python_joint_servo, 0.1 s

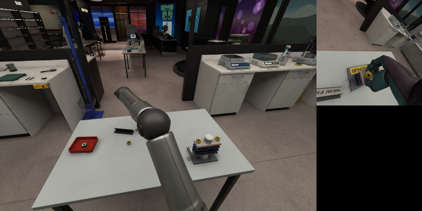R joints -15 48 0 50 -36 68 74, 737 75 153, 0 0 -100, 64 -77 1, 17, tips 14 32 123, 23 64 125, 6 64 125, -10 41 57, -22 42 52. Torso joints 586. Base. Camera 29 131 672, 81 -22 -54, -26 -97 0
arm.servo_j([-0.256, 0.845, -0.008, 0.876, -0.625, 1.179, 1.298])
arm.gripper.move(0.017)
arm.move_thumb(0.014, 0.032, 0.123)
arm.move_index(0.023, 0.064, 0.125)
arm.move_middle(0.006, 0.064, 0.125)
arm.move_ring(-0.010, 0.041, 0.057)
arm.move_little(-0.022, 0.042, 0.052)
torso.move(0.586)
base.move(0.000, 0.000, 0.000)

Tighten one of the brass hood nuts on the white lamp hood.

arm.servo_j([-0.236, 0.814, 0.014, 0.926, -0.628, 1.110, 1.228])
arm.gripper.move(0.003)
arm.move_thumb(0.014, 0.037, 0.122)
arm.move_index(0.023, 0.062, 0.124)
arm.move_middle(0.006, 0.062, 0.124)
arm.move_ring(-0.010, 0.042, 0.057)
arm.move_little(-0.021, 0.041, 0.052)
